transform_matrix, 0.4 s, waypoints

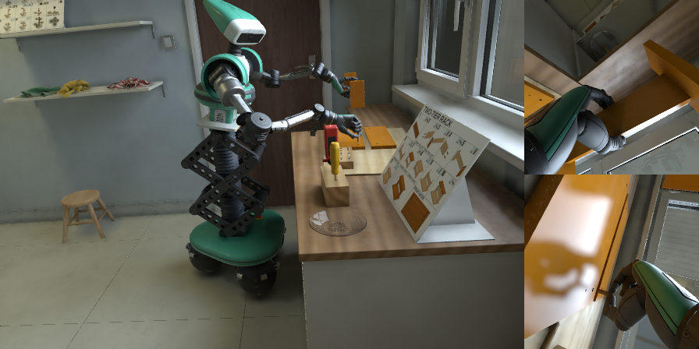R 626 -138 798, 72 -42 -55, 50 86 0, 0, tips 18 36 106, 19 54 108, 7 44 67, -10 41 60, -22 40 55. L 635 338 944, 99 15 1, -1 -1 100, 54, tips 15 -12 125, 24 -81 126, 7 -81 126, -10 -43 56, -22 -42 51. Base. Camera 501 -1820 1291, -18 92 -36, 98 16 -9
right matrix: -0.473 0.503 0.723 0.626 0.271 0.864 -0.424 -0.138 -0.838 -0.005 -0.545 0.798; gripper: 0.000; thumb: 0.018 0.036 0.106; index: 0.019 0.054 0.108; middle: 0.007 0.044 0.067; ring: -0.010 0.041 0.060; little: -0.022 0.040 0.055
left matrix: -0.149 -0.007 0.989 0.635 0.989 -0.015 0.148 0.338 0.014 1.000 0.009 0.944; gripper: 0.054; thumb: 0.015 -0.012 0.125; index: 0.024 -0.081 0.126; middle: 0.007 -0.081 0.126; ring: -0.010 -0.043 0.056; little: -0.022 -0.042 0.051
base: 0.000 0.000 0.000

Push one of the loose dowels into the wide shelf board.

right matrix: -0.473 0.503 0.723 0.626 0.272 0.864 -0.423 -0.140 -0.838 -0.003 -0.546 0.790; thumb: 0.018 0.038 0.105; index: 0.019 0.052 0.107
left matrix: -0.149 -0.007 0.989 0.634 0.989 -0.016 0.148 0.337 0.014 1.000 0.009 0.945; gripper: 0.039; thumb: 0.017 -0.041 0.119; index: 0.023 -0.063 0.122; middle: 0.006 -0.064 0.121; ring: -0.011 -0.042 0.056
